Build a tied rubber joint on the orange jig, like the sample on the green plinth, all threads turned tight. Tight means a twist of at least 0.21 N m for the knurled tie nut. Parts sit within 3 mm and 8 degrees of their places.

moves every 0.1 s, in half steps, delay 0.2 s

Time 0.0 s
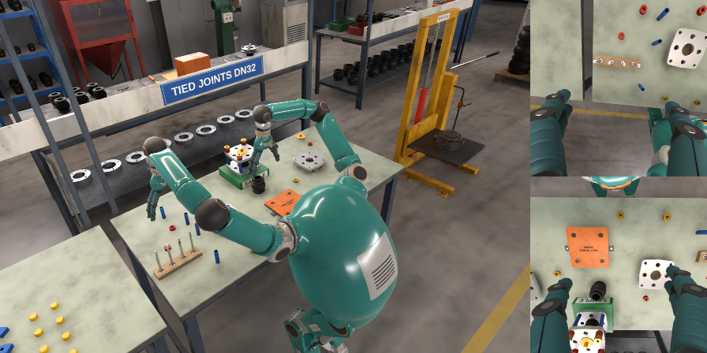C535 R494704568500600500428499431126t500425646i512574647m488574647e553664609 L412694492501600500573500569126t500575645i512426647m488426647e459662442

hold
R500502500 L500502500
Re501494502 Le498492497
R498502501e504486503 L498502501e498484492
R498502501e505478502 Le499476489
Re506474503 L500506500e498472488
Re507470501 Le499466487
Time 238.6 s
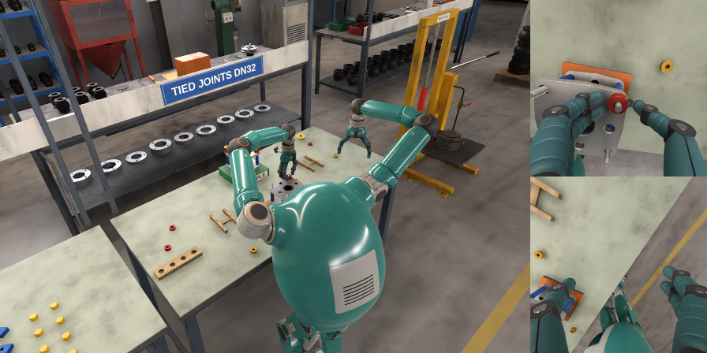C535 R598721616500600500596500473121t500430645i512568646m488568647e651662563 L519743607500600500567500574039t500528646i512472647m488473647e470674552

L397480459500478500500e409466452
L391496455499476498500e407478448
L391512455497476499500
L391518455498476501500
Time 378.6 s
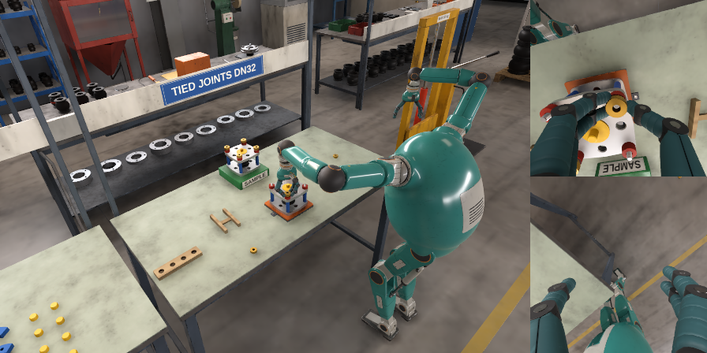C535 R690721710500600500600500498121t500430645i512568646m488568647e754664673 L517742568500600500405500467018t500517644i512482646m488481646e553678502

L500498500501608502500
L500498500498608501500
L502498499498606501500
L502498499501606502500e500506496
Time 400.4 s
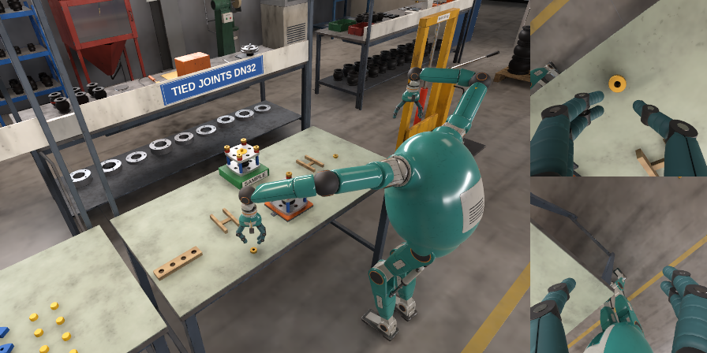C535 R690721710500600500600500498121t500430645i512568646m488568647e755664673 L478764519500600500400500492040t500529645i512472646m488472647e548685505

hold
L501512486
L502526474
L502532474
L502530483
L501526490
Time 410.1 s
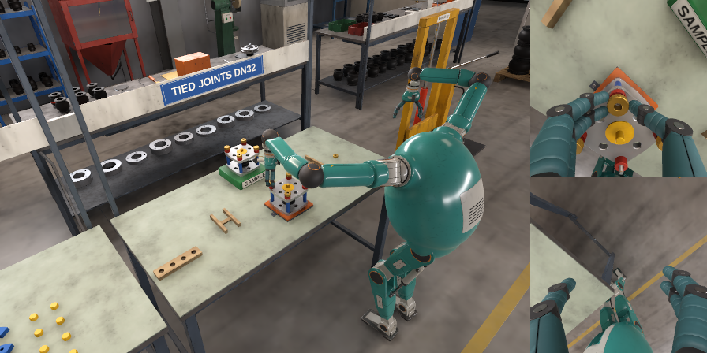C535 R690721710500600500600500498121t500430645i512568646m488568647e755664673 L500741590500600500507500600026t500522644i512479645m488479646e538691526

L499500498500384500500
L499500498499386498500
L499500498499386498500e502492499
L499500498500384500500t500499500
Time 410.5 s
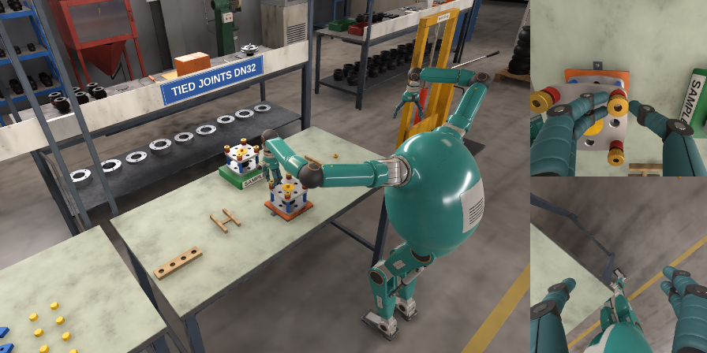C535 R690721710500600500600500498121t500430645i512568646m488568647e755664673 L500741589500600500429500570026t500522643i512479645m488479646e538691525

L499498498500384500500
L501502497502386499500
L502500499502384499500
L502500499500384500500
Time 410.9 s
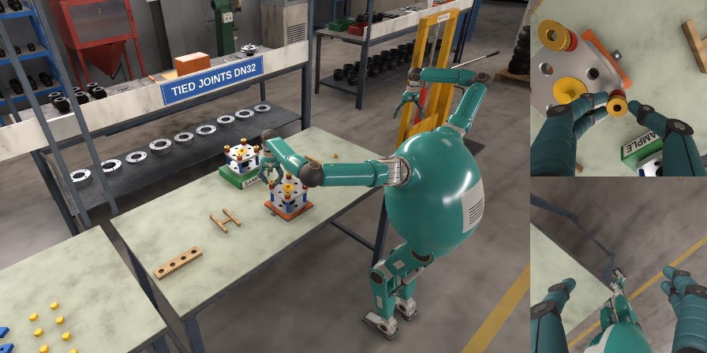C535 R690721710500600500600500498121t500430645i512568646m488568647e755664673 L499741589500600500400500493025t500521643i512479645m488478646e538689526

L502500499499384498500
L502500499501384497500t500500502i500501501m500502501
L502500499502384499500t500499502i500502501m500503501
L502500499500392500500
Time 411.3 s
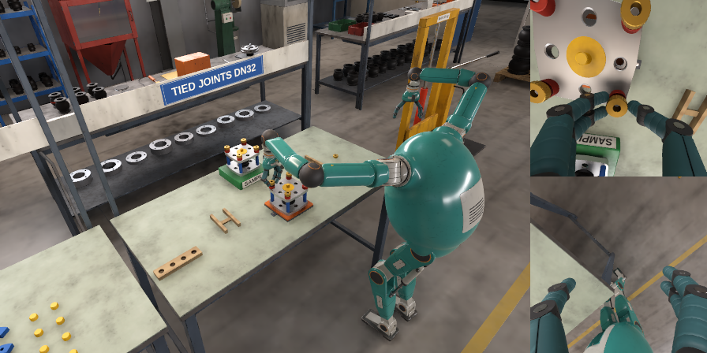C535 R690721710500600500600500498121t500430645i512568646m488568647e755664673 L500741589500600500440500420025t500521643i512479645m488478646e538689525

L500500500500432500500t500496499i500503499m500504499
L500500500500480500500t500484493i500512496m500514495
L497500499500540500500t500474487i500520492m500522491e500494500
L497500499500590500500t500476488m500520492
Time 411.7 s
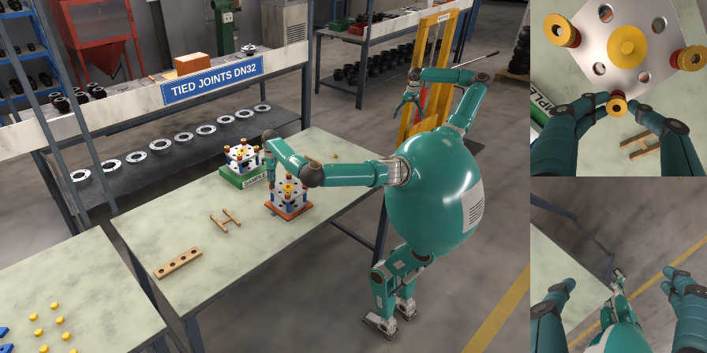C535 R690721710500600500600500498121t500430645i512568646m488568647e755664673 L500741589500600500507500400024t500520645i512480646m488479647e538689525

L498498501500612500500t500477489m500520492
L498498501499616503500t500479491i500517494m500519493
L498498501499616503500t500480491i500516494
L500498500498616501500m500518493
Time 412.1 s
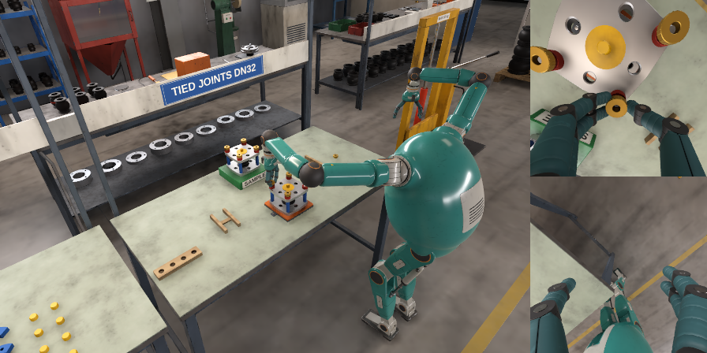C535 R690721710500600500600500498121t500430645i512568646m488568647e755664673 L500741589501600500457500410019t500518644i512482646m488481646e538689525

L501498502500616500500t500481492i500515495m500517494
L501498502500616500500
L501498502500616500500t500482492i500514495
L501498502499618503500m500516494e500496500
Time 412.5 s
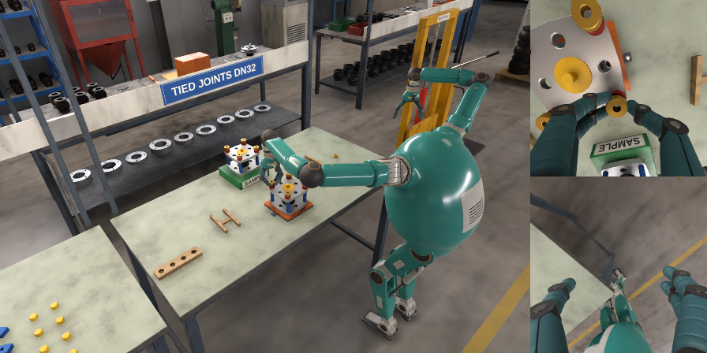C535 R690721710500600500600500498121t500430645i512568646m488568647e755664673 L499741589500600500403500474019t500518644i512482646m488481646e538690525

L501500502499618503500t500483493i500513496m500515495
L503498501500616500500i500512496m500514495
L503498501500616500500t500484493
L503500501500616500500i500511496m500513496
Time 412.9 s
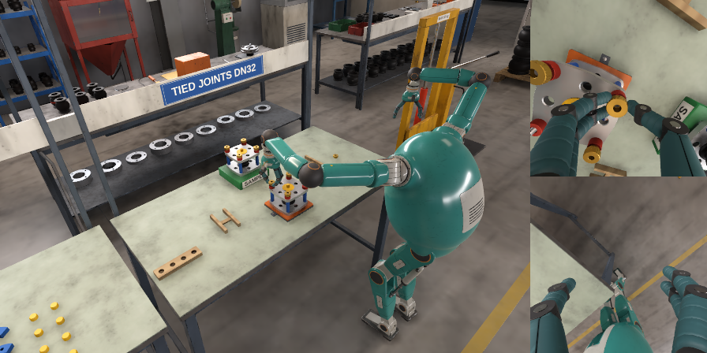C535 R690721710500600500600500498121t500430645i512568646m488568647e755664673 L499741589500600500418500557019t500518644i512483646m488481646e538690526

L503500501500616500500t500485494m500512496
L503500498500616500500i500510496
L503500498499616503500
L503500498499616503500t500486494m500511496e501494497
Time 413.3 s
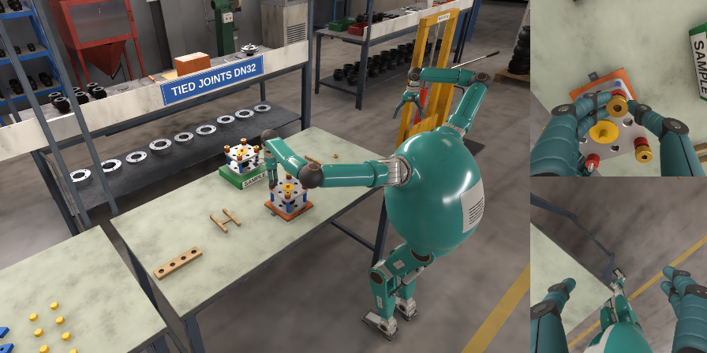C535 R690721710500600500600500498121t500430645i512568646m488568647e755664673 L500741590500600500489500599020t500519645i512483646m488481646e538691526

L503500498500618500500
L503500496500618500500
L503500496500616500500
L503500496498616501500
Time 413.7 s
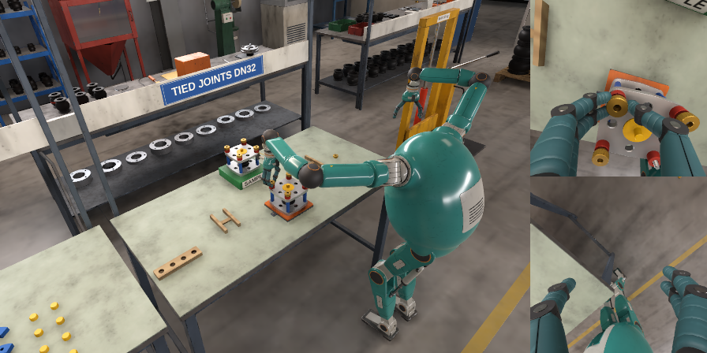C535 R690722710500600500600500498121t500430645i512568646m488568647e755664673 L500741590500600500569500573020t500519645i512482646m488481646e538691525

L500500496498616501500
L500498496500616500500t500485494i500511496m500513496
L500500496500616500500
L498500497500608500500
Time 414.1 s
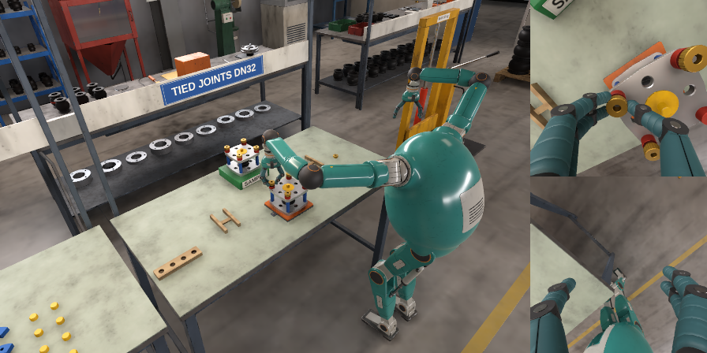C535 R690721710500600500600500498121t500430645i512568646m488568647e755664673 L500741589500600500600500495020t500518645i512482646m488481646e538692525

L499498498500568500500
L499500498500526500500
Le503492496
hold
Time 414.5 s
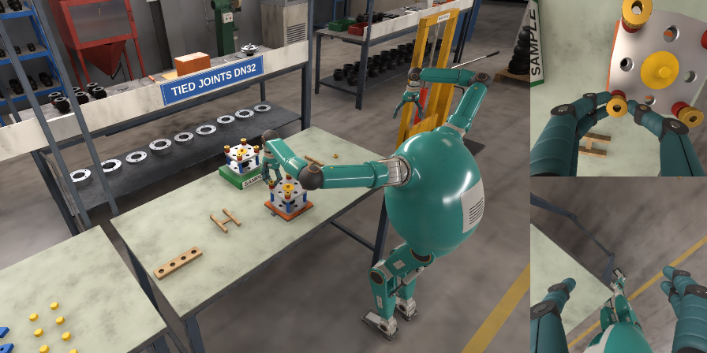C535 R690721710500600500600500498121t500430645i512568646m488568647e755664673 L500741589500600500572500431020t500518645i512482646m488481646e538692525

hold
L500498500500500500500t500489496i500508497m500510497
L500498500500494500500t500496499i500503499m500503499
L500500500500456500500t500501500i500499500m500499500
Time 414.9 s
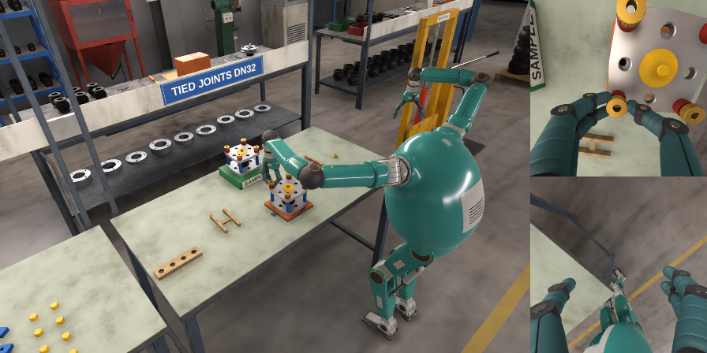C535 R690721710500600500600500498121t500430645i512568646m488568647e755664673 L500741589500600500570500429020t500518645i512482646m488481646e538691525

L500500500500410500500t500502500i500498500m500498500
L500500500500388500500t500503500i500497500m500497500
L500500500500384500500t500503500i500497500m500497500
L501500502502384499500
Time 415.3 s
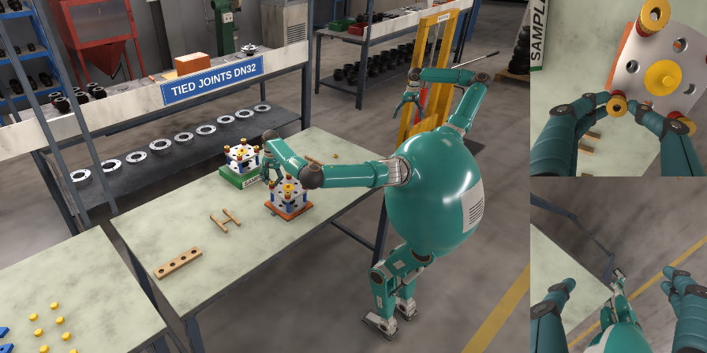C535 R690721710500600500600500498121t500430645i512568646m488568647e755664673 L500741589500600500590500456023t500520645i512480646m488479647e538691525

L501500502502384499500m500498500
L499500503499384498500t500502500i500498500
L499500503499384498500
L498500501500384500500e499494503
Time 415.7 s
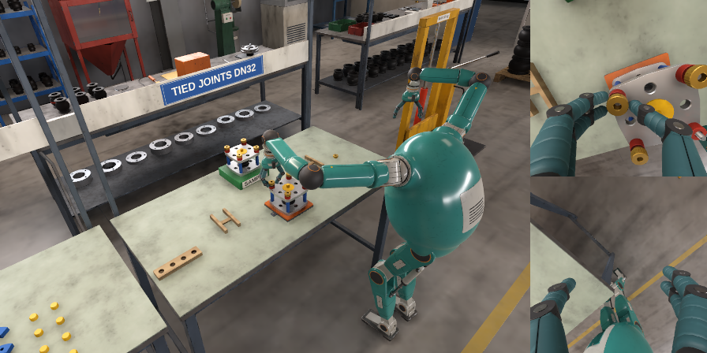C535 R690721710500600500600500498121t500430645i512568646m488568647e755664673 L500741589500600500592500539029t500523645i512478646m488476647e538691525

L498500501500384500500
L500500500502384499500t500501501
L500500500502384499500
L497500499500384500500
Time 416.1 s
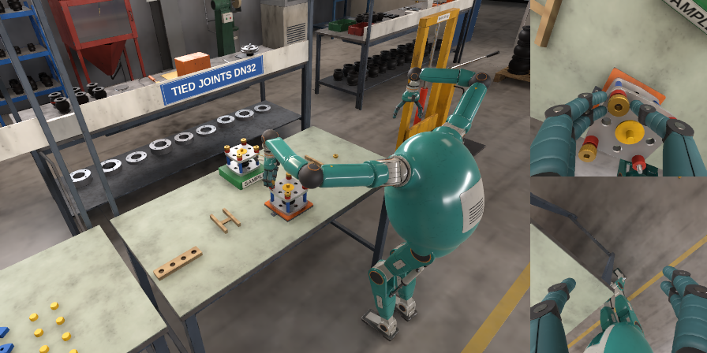C535 R690721710500600500600500498121t500430645i512568646m488568647e755664673 L500741589500600500530500595032t500525645i512476646m488476647e538691526

L498500501500384500500
L498500501500384500500e502492499
L499500498500384500500
L499498498502384499500
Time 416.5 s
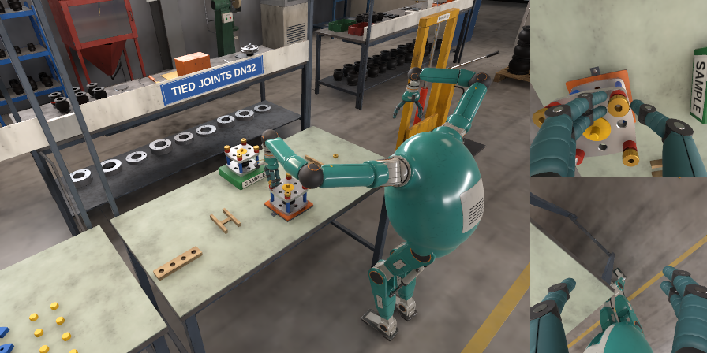C535 R690721710500600500600500498121t500430645i512568646m488568647e755664673 L500741589500600500448500585033t500526646i512476646m488476647e538691526

L499500498501384497500
L499500498501384497500
L501500497500384500500
L501500497500384500500
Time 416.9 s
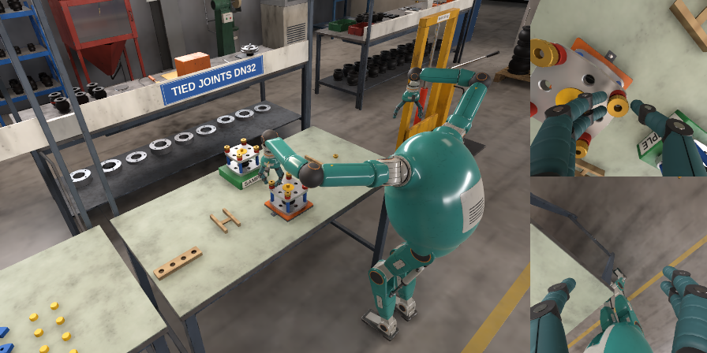C535 R690721710500600500600500498121t500430645i512568646m488568647e755664673 L499741589500600500401500516033t500526646i512476646m488476647e538690525

L502500499500384500500
L502500499501384497500
L502500499502384499500t500495500i500503501m500505500
L500500500500382500500t500494500i500504501e501492497
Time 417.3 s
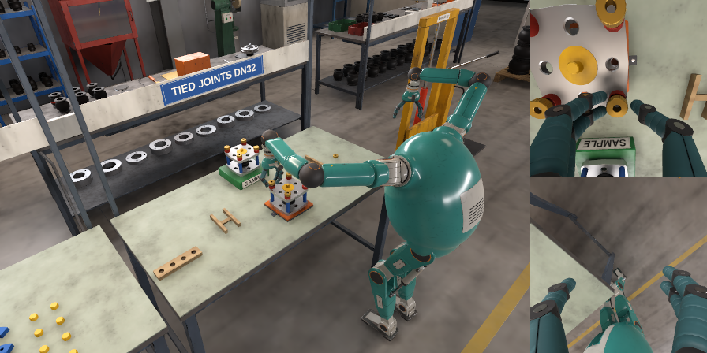C535 R690721710500600500600500498121t500430645i512568646m488568647e755664673 L500741589500600500424500435033t500526646i512476646m488476647e538690525

L502500499499390498500t500494500m500506500
L500498500500430500500t500498499i500501499m500501499
L500500500500480500500t500494497i500504498m500505498
L500500500500542500500t500490496i500507497m500508497
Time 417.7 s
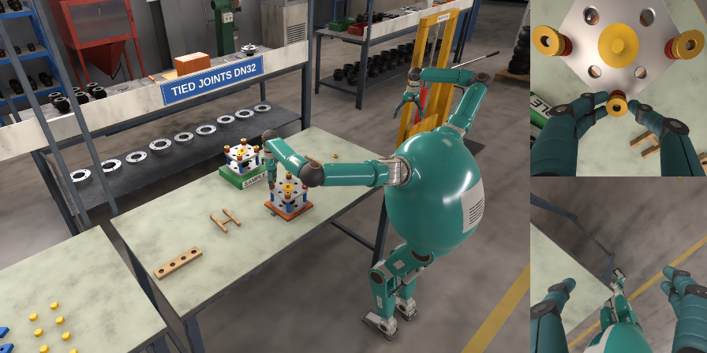C535 R690721710500600500600500498121t500430645i512568646m488568647e755664673 L500741589500600500498500400025t500521646i512479647m488479647e539689525

L500500500500590500500
L498500501500612500500t500487495i500510497m500511496
L498500501500616500500t500487495i500511497m500512496
L500500500500616500500t500486495
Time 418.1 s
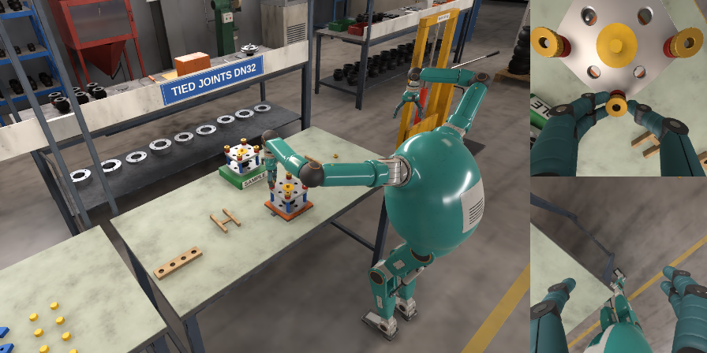C535 R690721710500600500600500498121t500430645i512568646m488568647e755664673 L500741589500600500476500403021t500518645i512480646m488480646e538689525

L500498500499616503500
L500500500499616503500t500485494i500511496m500512496e500496500
L501500502500616500500
L501500502500616500500t500484493i500512496m500513496
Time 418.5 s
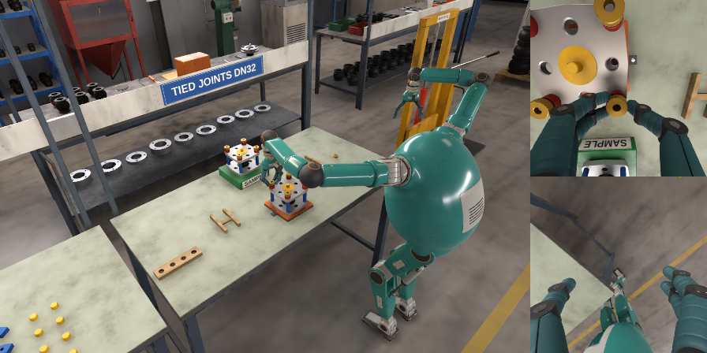C535 R690721710500600500600500498121t500430645i512568646m488568647e755664673 L499741589500600500411500454020t500518645i512481646m488481646e538690525

L503500501498618501500t500483493
L502500499498616501500
L502500499500616500500t500484493
L502500499500616500500i500511497m500512496
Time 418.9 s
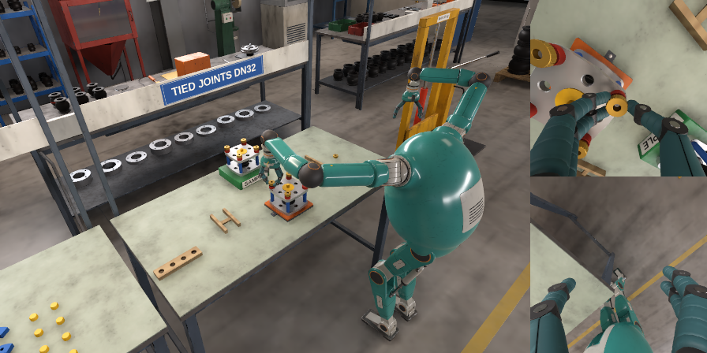C535 R690721710500600500600500498121t500430645i512568646m488568647e755664673 L499741589500600500407500538020t500518645i512481646m488482646e538690526

L502500499501616502500t500485494i500510497m500511496
L502500499501616502500e501496497
L502500499498618501500
L502500499498618501500t500486495m500510497
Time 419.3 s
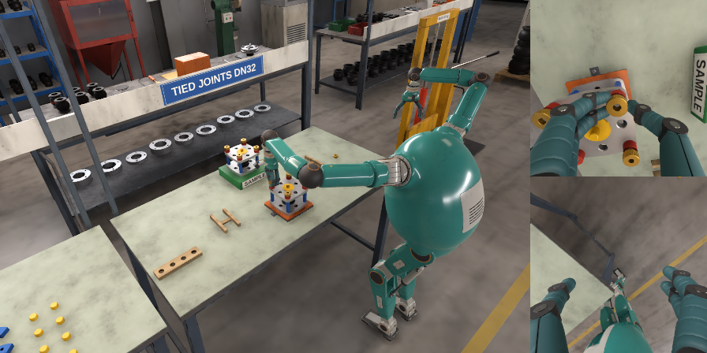C535 R690721710500600500600500498121t500430645i512568646m488568647e755664673 L500741590500600500468500595020t500518645i512481646m488482646e538691526

L502500499500616500500
L501500497500616500500
L501500497501616502500i500509498
L501500497501616502500t500487495
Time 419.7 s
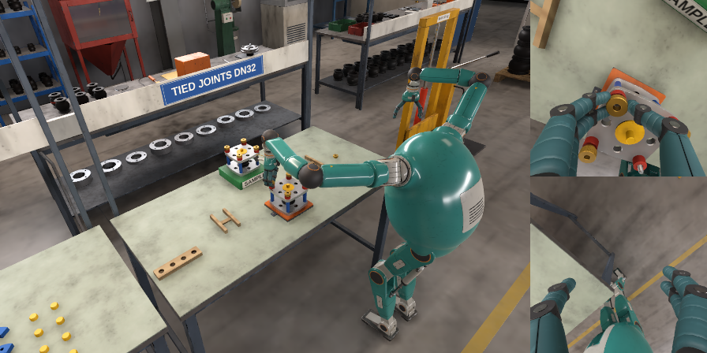C535 R690721710500600500600500498121t500430645i512568646m488568647e755664673 L500741590500600500552500586020t500519645i512481646m488482646e538691526

L501500497500616500500i500508497m500509497
L501500497498616501500t500488495e500496500
L499500498498616501500t500489496i500508497m500508497
L499500498500616500500
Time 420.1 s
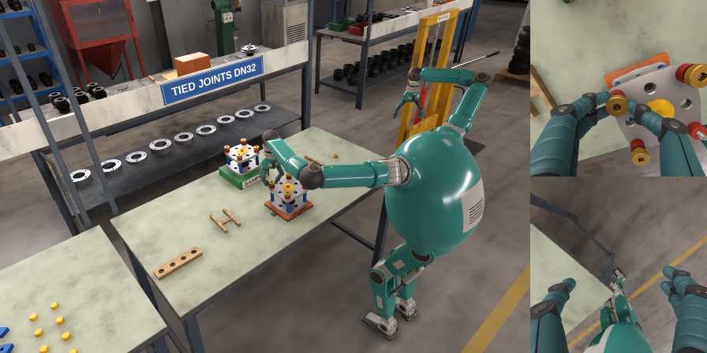C535 R690721710500600500600500498121t500430645i512568646m488568647e755664673 L500741589500600500599500517020t500518645i512481646m488482646e538692525

L499500498500608500500t500488495m500509497
L499500498500570500500
hold
L500500500500504500500t500487495i500510497m500511497
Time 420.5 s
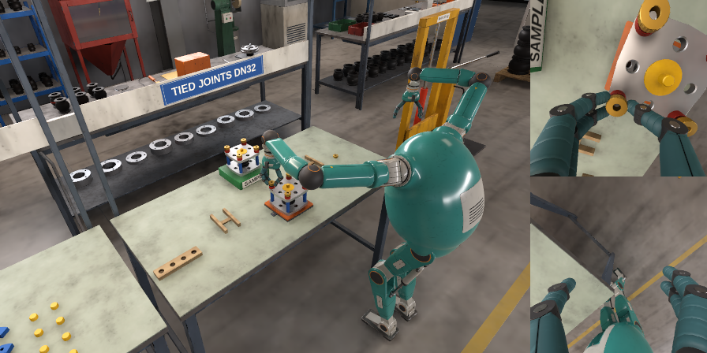C535 R690721710500600500600500498121t500430645i512568646m488568647e755664673 L500742589500600500579500438020t500518645i512481646m488481646e538692525

Lt500486495
Lt500490496i500508497m500509497
L500500500500502500500t500497499i500503499m500503499
L500500500500496500500t500501500i500499500m500499500
L500500500500456500500t500502500i500498500m500498500
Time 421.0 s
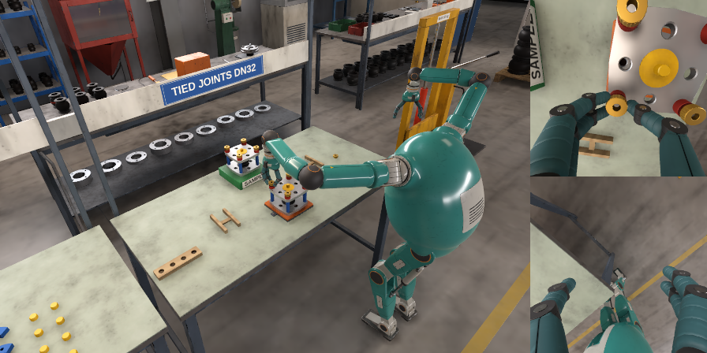C535 R690721710500600500600500498121t500430645i512568646m488568647e755664673 L500742589500600500571500429020t500518645i512481646m488481646e538692525

L500500500500410500500t500503500i500496500m500497500
L501500502500388500500t500503500m500497500
L501500502502384499500i500497500
L501500502502384499500t500503500i500499500m500498500e499490503
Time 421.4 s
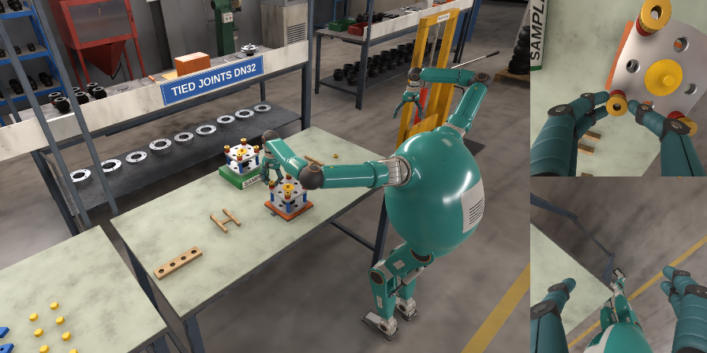C535 R690721710500600500600500498121t500430645i512568646m488568647e755664673 L500742589500600500590500456025t500521645i512478646m488479647e538692525

L501500502502384499500
L499498503500384500500t500502500m500499500
L498500501499384498500m500499500
L498500501502384499500i500499500
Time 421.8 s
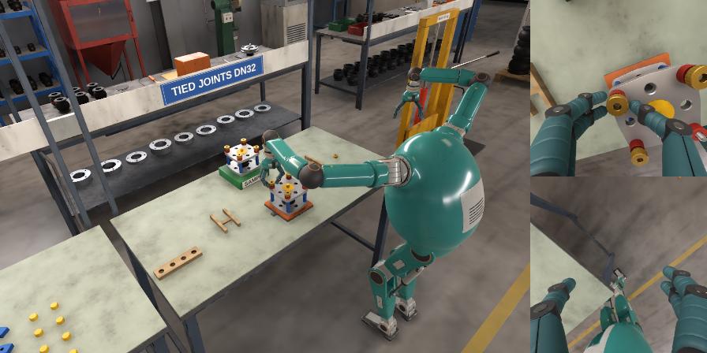C535 R690721710500600500600500498121t500430645i512568646m488568647e755664673 L500741589500600500592500539031t500524645i512476646m488477647e538691525

L498500501502384499500
L498500501500384500500
L498500501499384498500
L500500500500384500500
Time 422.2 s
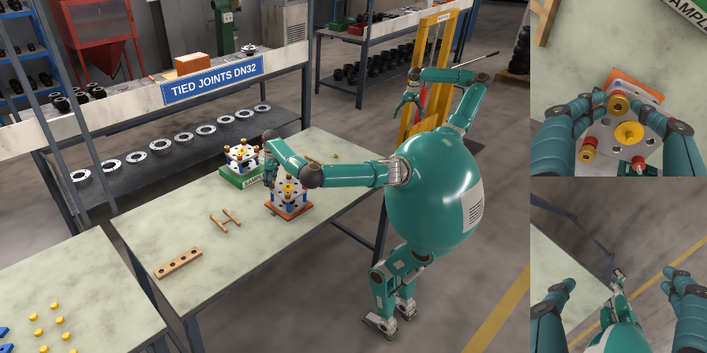C535 R690721710500600500600500498121t500430645i512568646m488568647e755664673 L500741589500600500530500595032t500525645i512476646m488476647e538691525

L499500498500384500500
L499500498502384499500e500492500
L497500499502384499500
L499500498500384500500
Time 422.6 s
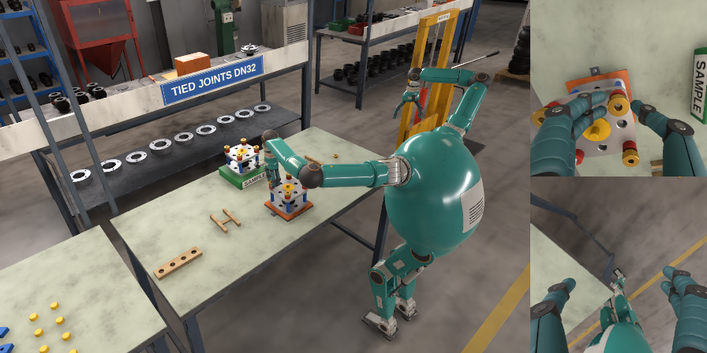C535 R690721710500600500600500498121t500430645i512568646m488568647e755664673 L500741589500600500448500585033t500525645i512475646m488476647e538691525

L499502498499384498500
L499500498501384497500
L501500497502384499500
L501500497500384500500
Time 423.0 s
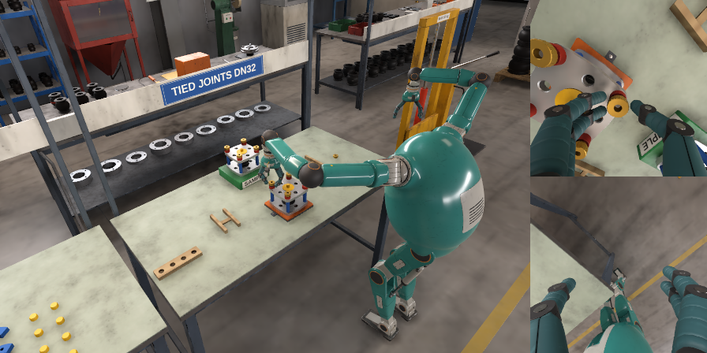C535 R690721710500600500600500498121t500430645i512568646m488568647e755664673 L499742589500600500401500516033t500525645i512475646m488476647e538690525

L502500499499384498500
L502500499499384498500
L502500499500384500500t500496500i500503500m500504500e501490497
L502500499500384500500i500504500m500505500
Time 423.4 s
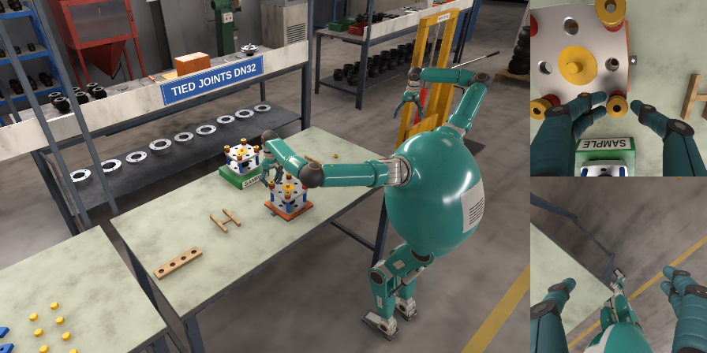C535 R690721710500600500600500498121t500430645i512568646m488568647e755664673 L500741589500600500424500435033t500525645i512475646m488476647e538690525

L500498500502392499500t500496500m500505500
L500500500502430499500t500496500i500504500m500504500
L500500500500478500500t500501500i500499500m500501499
L500500500500540500500t500493498i500505499m500506498
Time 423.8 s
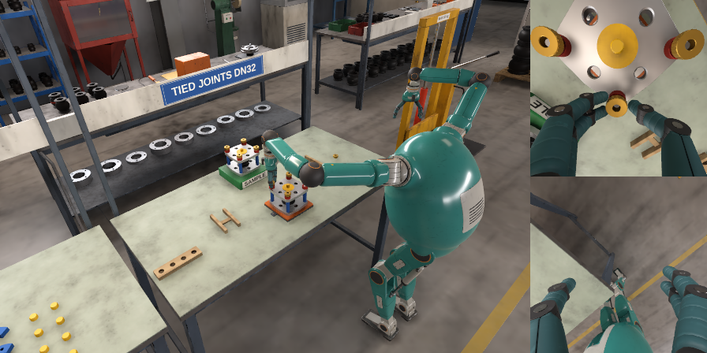C535 R690721710500600500600500498121t500430645i512568646m488568647e755664673 L500741589500600500497500400026t500522645i512478646m488479647e538689525

L500500500500590500500t500486495i500510497m500512496
L500500500500612500500t500488496i500509498m500510497
L500500500499616503500t500488495i500510497m500511496
L500500500499618503500t500487494i500510496m500512496
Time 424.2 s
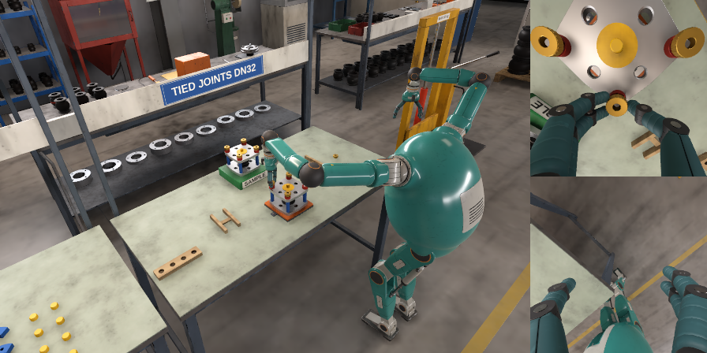C535 R690721710500600500600500498121t500430645i512568646m488568647e755664673 L500741589500600500477500403021t500519645i512480646m488481646e538689525

L500500500498618501500t500486494i500511496
L500500500500616500500t500483493i500513495m500515495e497498504
L500500500500616500500t500481492i500515495m500516494
L502500499498616501500t500480491m500517494
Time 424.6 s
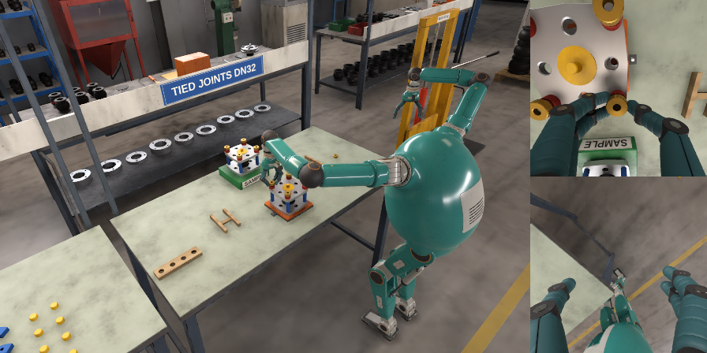C535 R690721710500600500600500498121t500430645i512568646m488568647e755664673 L499742589500600500411500455020t500518644i512481646m488482646e538690525

L502500499498616501500m500516494
L500500500500616500500t500481492
L502500499501616502500i500513496m500515495
L502500499501616502500
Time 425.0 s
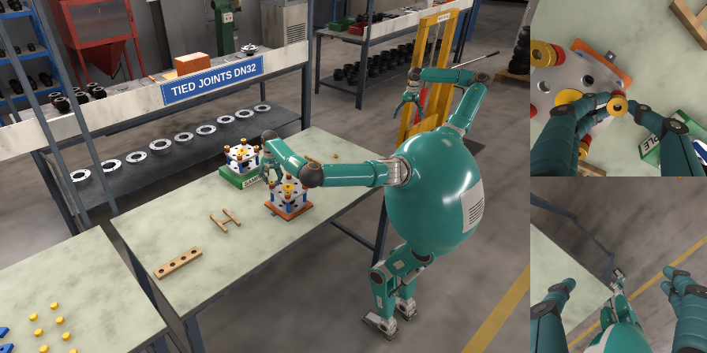C535 R690721710500600500600500498121t500430645i512568646m488568647e755664673 L500742589500600500408500538019t500518645i512482646m488483646e538690526

L502500499498616501500e500496500
L502500499498616501500t500483493i500512496m500513495
L502500499501616502500
L502500499501616502500t500486495i500510497m500511497
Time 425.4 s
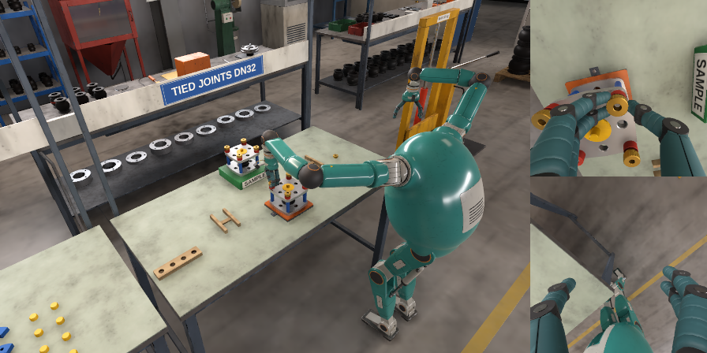C535 R690721710500600500600500498121t500430645i512568646m488568647e755664673 L500742589500600500469500595019t500519645i512482646m488483646e538691526

L502500499500618500500t500489497i500507498m500508498
L502500499498618501500
L501500497500616500500t500488496m500508497
L501500497500616500500t500490496i500506498m500507497
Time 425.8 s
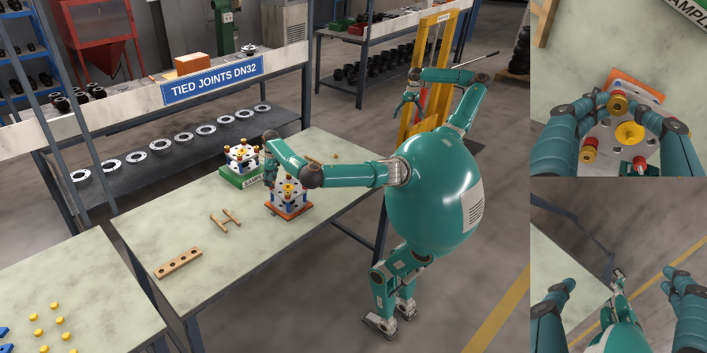C535 R690721710500600500600500498121t500430645i512568646m488568647e755664673 L500742589500600500552500586020t500519645i512481646m488482646e538691525

L499500498500616500500t500492497i500505498m500506498
L499500498501616502500t500493497e500494500
L499500498501616502500
L501500497499616503500t500492497
